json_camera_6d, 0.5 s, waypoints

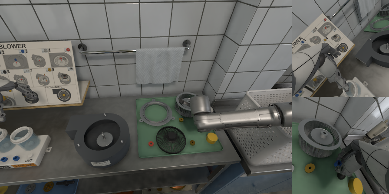R 292 127 763, 0 73 68, 75 -45 48, 14, tips 16 33 134, 26 65 135, 7 61 135, -11 45 61. L -480 37 521, 0 72 69, -26 67 -70, 104, tips 9 10 133, 25 -112 135, 6 -113 135, -11 -113 131. Base. Camera 663, 0 -73 -69
{"right": {"position": [0.292, 0.127, 0.763], "rotation": [-0.663, -0.511, 0.548, 0.749, -0.454, 0.483], "gripper": 0.014, "thumb": [0.016, 0.033, 0.134], "index": [0.026, 0.065, 0.135], "middle": [0.007, 0.061, 0.135], "ring": [-0.011, 0.045, 0.061]}, "left": {"position": [-0.480, 0.037, 0.521], "rotation": [0.967, 0.178, -0.183, -0.255, 0.668, -0.699], "gripper": 0.104, "thumb": [0.009, 0.010, 0.133], "index": [0.025, -0.112, 0.135], "middle": [0.006, -0.113, 0.135], "ring": [-0.011, -0.113, 0.131]}, "base": [0.000, 0.000, 0.000]}

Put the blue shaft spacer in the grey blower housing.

{"right": {"position": [0.184, 0.124, 0.725], "rotation": [-0.892, -0.311, 0.328, 0.452, -0.611, 0.650], "gripper": 0.000, "thumb": [0.017, 0.045, 0.130], "index": [0.024, 0.060, 0.134], "middle": [0.006, 0.056, 0.133], "ring": [-0.011, 0.046, 0.060]}, "left": {"position": [-0.481, 0.037, 0.521], "rotation": [0.967, 0.177, -0.184, -0.255, 0.668, -0.699], "gripper": 0.104, "thumb": [0.009, 0.010, 0.133], "index": [0.025, -0.112, 0.135], "middle": [0.006, -0.113, 0.135], "ring": [-0.011, -0.113, 0.131]}, "base": [0.000, 0.000, 0.000]}
